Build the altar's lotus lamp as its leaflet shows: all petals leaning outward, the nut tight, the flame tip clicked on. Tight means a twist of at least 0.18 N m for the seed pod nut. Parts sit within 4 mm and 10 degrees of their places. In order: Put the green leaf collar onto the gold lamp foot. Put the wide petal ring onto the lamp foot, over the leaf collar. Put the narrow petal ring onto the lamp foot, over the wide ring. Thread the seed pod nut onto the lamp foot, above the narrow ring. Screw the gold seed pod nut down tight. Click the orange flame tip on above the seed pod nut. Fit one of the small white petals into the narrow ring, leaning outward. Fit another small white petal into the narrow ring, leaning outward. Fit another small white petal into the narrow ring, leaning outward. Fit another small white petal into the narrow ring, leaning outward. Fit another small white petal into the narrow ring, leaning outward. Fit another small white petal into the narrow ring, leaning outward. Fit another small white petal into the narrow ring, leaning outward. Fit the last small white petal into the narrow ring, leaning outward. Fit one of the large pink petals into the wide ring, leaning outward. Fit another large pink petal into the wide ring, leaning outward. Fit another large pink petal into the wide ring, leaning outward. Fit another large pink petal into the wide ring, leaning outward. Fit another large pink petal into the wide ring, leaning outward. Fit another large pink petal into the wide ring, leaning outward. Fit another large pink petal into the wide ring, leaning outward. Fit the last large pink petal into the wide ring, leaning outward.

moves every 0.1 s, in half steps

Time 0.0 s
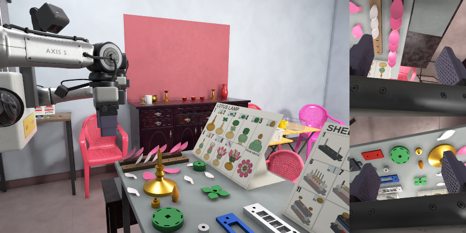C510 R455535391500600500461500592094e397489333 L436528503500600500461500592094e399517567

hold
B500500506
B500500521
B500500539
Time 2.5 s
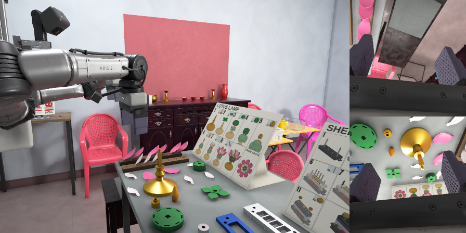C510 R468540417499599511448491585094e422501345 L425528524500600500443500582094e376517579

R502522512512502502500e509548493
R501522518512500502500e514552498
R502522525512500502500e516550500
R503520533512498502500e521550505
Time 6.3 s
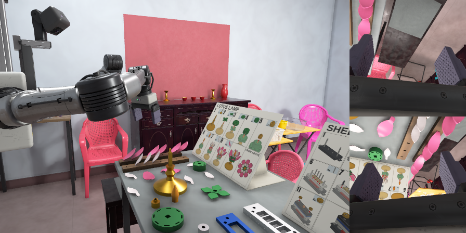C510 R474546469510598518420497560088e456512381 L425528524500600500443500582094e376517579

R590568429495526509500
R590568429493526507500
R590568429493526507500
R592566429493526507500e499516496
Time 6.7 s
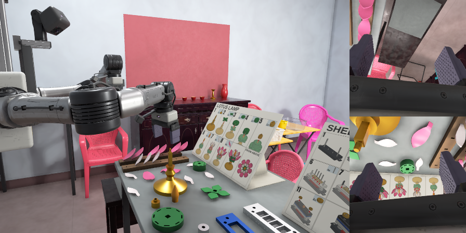C510 R493560454507599512434495575088e454519375 L425528524500600500443500582094e376517579

R592568429493526507500e502510502
R592566429491526507500
R592568429491526505500
R589566431491526505500
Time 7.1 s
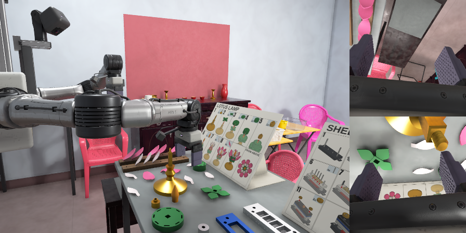C510 R513575438502600505450497586088e455522377 L425528524500600500443500582094e376518579

R585564434491524505500
R568550450493518503500
R547534467496514501500
R523516483
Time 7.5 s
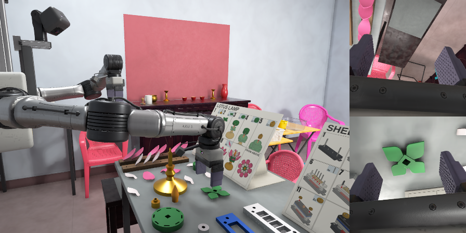C510 R528586426499600500463499593088e459527385 L425528524500600500443500582094e376518579

R507504497
R502500500
hold
R502502502
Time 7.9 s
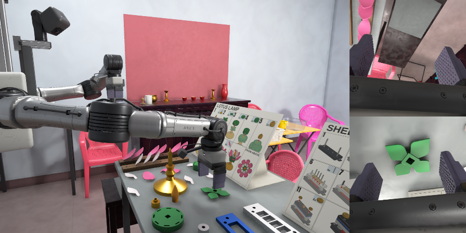C510 R529587426500600500463500593088e459527385 L425528524500600500443500582094e376518579

R505508505
R511518506
R517530509
R521538511
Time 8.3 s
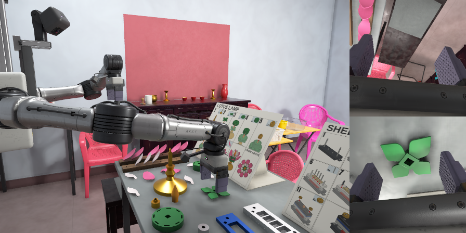C510 R532592427499600500463500593088e461529389 L425528524500600500443500582094e376518579

R515538508
R508530503e504506517
R502522500
R502512498
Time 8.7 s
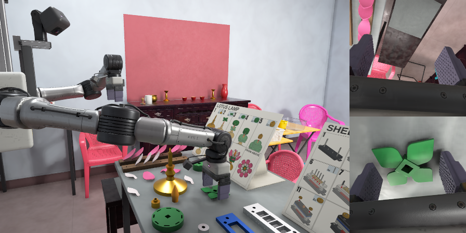C510 R533598428500600500463500593088e462531394 L425528524500600500443500582094e376518579

R500506500500502500500
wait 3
R500500500500500500460
R500500500500500500460
R500500500500500500460
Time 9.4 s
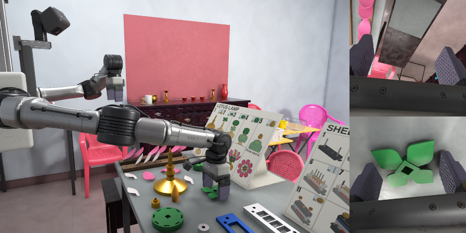C510 R533598428500600500464500593087e462532394 L425528524500600500443500582094e376518579

R500500500500500500460
R500500500500500500460
R500500500500500500490
R500500500500500500490
R500500500500500500490
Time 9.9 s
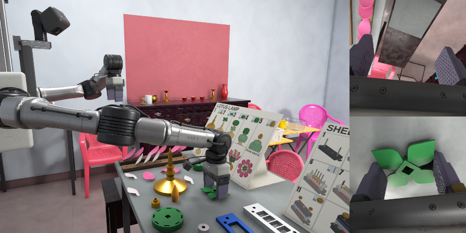C510 R533598428500600500464500593071e462532394 L425528524500600500443500582094e376518579

R500492500
R500480500
R494460501500496500500
R479438505500490500500
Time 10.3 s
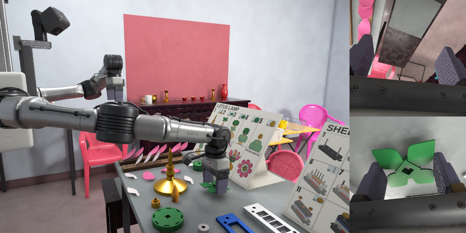C510 R532592428500600500462500593071e462530392 L425528524500600500443500582094e376518579

R458424512500482500500
R432418520500474500500
R415414526500468502500
R409414529500464502500
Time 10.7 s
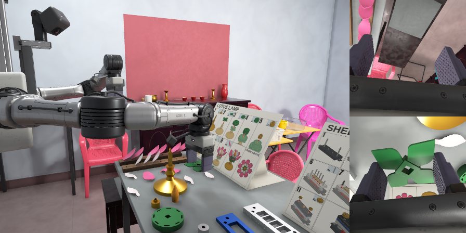C510 R517574433500600500444501583071e457523380 L425528524500600500443500582094e376518579

R407418528500460502500e474468456
R403424526500454502500
R400440519500448502500
R395462514499440504500
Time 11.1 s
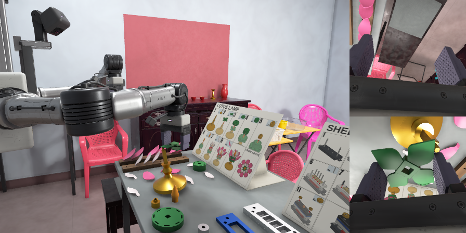C510 R497559437501600499418501558071e451518371 L426528524500600500443500582094e376518579

R408482506499446504500
R443498502499464504500
R476504500500482502500
R494502501
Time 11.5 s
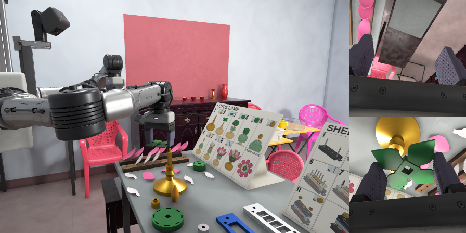C510 R485558438500600499407500537071e448518366 L425528524500600500443500582094e376518579

hold
hold
hold
R522498501500498500500
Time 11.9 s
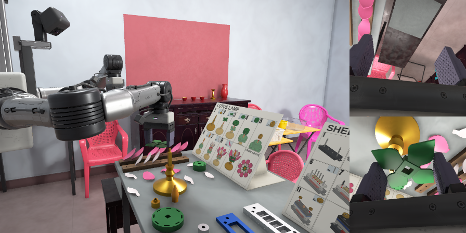C510 R486558438500600499407500537071e448518366 L425528524500600500443500582094e376518579

R542496504
R544498505500498500500
R532502505
R516504502
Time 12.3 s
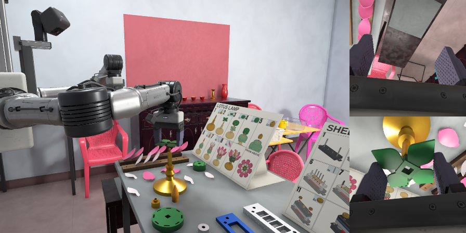C510 R494558439500600499407500536071e451518370 L425528524500600500443500582094e376518579

hold
hold
hold
R502502500
R502506500502502500500
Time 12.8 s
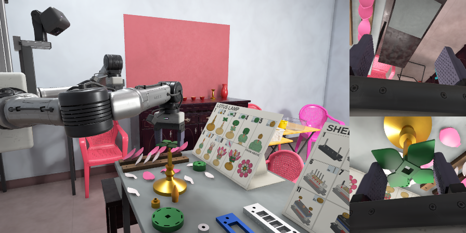C510 R494559439500600499407500536071e451518370 L425528524500600500443500582094e376518579

R500514500502504500500
R500520498
R500520500
R500518500
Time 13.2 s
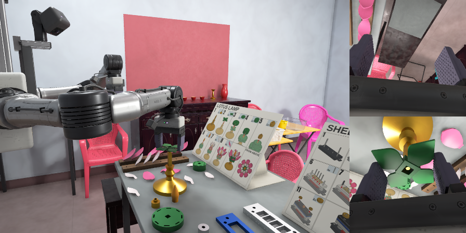C510 R494563439500600500407500537071e451519370 L425528524500600500443500582094e376518579

R500518500
R500516500
R500510500
R500506500
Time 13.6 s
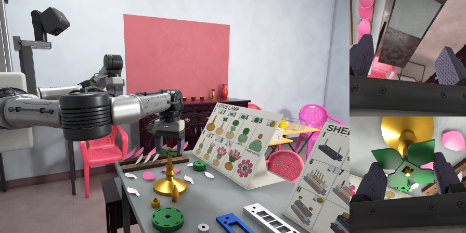C510 R494566439500600500407500537071e451520370 L425528524500600500443500582094e376518579

hold
hold
hold
R500508500
R500516500
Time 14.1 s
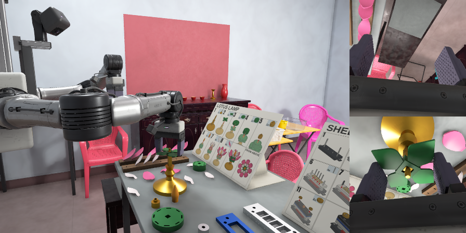C510 R494567439500600500407500537071e451520370 L425528524500600500443500582094e376518579

R500528500
R500536500e502504502
R500538500e502504502
R500534500e502506502
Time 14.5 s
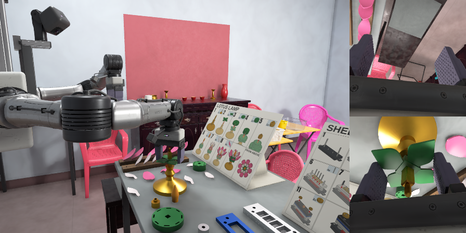C510 R494574439500600500407500537071e451522370 L425528524500600500443500582094e376517579

R500524498e500506500
R500512500500500500513
R500506500
hold
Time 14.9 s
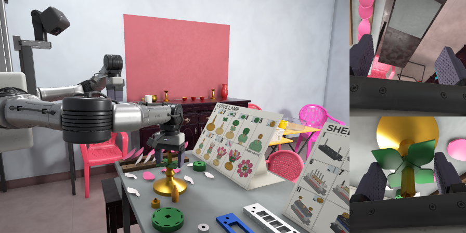C510 R494577439500600500407500537078e451522370 L425528524500600500443500582094e376518579

hold
hold
hold
R500496500
R500484500
